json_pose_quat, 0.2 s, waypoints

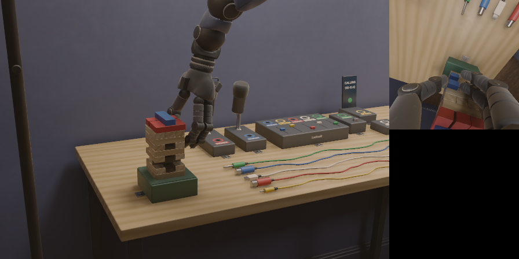R 552 -849 127, 25 7 -96, -53 85 -7, 26, tips 0 -25 176, 15 24 178, -15 24 178. Base. Camera 677 308 532, -13 -94 -31, -99 13 0
{"arm": {"position": [0.552, -0.849, 0.127], "rotation": [0.133, -0.277, 0.952, -0.001], "gripper": 0.026, "thumb": [0.000, -0.025, 0.176], "index": [0.015, 0.024, 0.178], "middle": [-0.015, 0.024, 0.178]}, "base": [0.000, 0.000, 0.000]}

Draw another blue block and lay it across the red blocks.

{"arm": {"position": [0.553, -0.848, 0.126], "rotation": [0.134, -0.277, 0.951, -0.001], "gripper": 0.025, "thumb": [0.000, -0.024, 0.176], "index": [0.015, 0.022, 0.178], "middle": [-0.015, 0.023, 0.178]}}
